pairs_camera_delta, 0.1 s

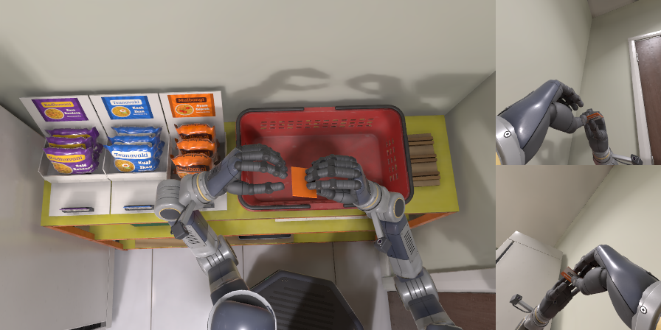R 122 38 863, -98 -5 -19, 19 -48 -86, 0, tips 15 39 124, 21 53 125, 4 51 125, -12 47 121, -28 50 109. L 57 27 853, 99 14 0, -10 74 66, 18, tips 15 -30 124, 21 -63 126, 4 -63 125, -12 -64 121, -28 -66 109. Base. Camera 2061, 0 -26 -96

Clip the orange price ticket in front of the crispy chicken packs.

R: position x=+0 y=+0 z=-2 rotation rx=-8.1 ry=-1.1 rz=-1.0 grip=+1 thumb thumb_x=+0 thumb_y=+7 thumb_z=-3 index index_x=+0 index_y=-5 index_z=-2 middle middle_x=+0 middle_y=-1 middle_z=-1 ring ring_x=+0 ring_y=-2 ring_z=-1 | L: position x=+1 y=+1 z=+0 rotation rx=+7.9 ry=+0.9 rz=+1.0 grip=+1 thumb thumb_x=+0 thumb_y=+0 thumb_z=+0 index index_x=+0 index_y=+0 index_z=+0 middle middle_x=+0 middle_y=+0 middle_z=+0 ring ring_x=+0 ring_y=+0 ring_z=+0 little little_x=+0 little_y=+0 little_z=+0 | base forward=+0 left=+0 turn_left=+0.0
